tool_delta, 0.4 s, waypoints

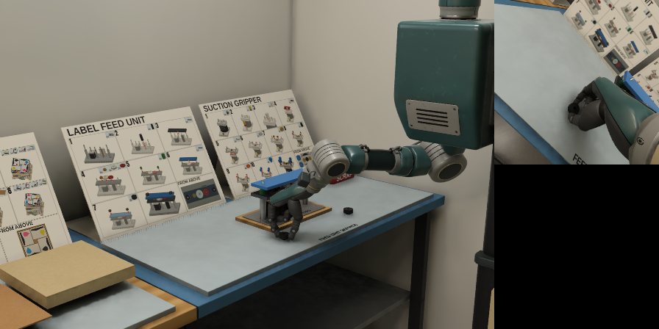R 88 569 1483, -1 100 0, -87 -1 49, 9, tips 15 30 124, 16 63 125, 6 43 68, -10 40 60, -21 40 54. Base. Camera 597, 0 26 97, 100 0 0

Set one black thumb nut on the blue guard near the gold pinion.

R498504459500500481491t501514496i502487496m500500497r500502497l500502497 B500500500
